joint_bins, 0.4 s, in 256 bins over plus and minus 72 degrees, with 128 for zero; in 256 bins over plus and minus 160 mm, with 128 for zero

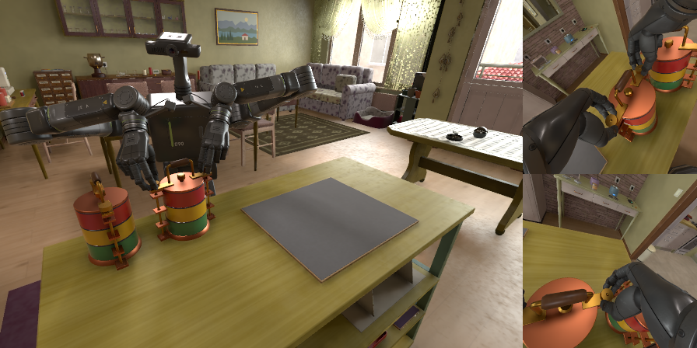R joints 115 44 -81 118 71 -91 92, 506 -130 181, 6 20 -98, 96 -27 0, 17, tips 16 30 124, 24 63 126, 6 62 125, -10 43 56, -22 42 51. L joints 135 35 -102 121 85 -61 80, 447 17 181, -5 -20 -98, -96 27 0, 17, tips 14 -32 123, 25 -63 125, 5 -65 125, -10 -43 56, -22 -42 51. Torso joints 169. Base. Camera 1186 -70 508, -85 30 -43, 33 94 1

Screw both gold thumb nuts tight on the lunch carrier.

128 129 129 128 129 129 125 14 124 101 139 130 142 133 129 140 133 128 128 128 128 128 128 129 128 128 128 127 127 131 12 125 156 141 132 112 134 128 112 135 128 128 128 128 128 128 128 128 128 128
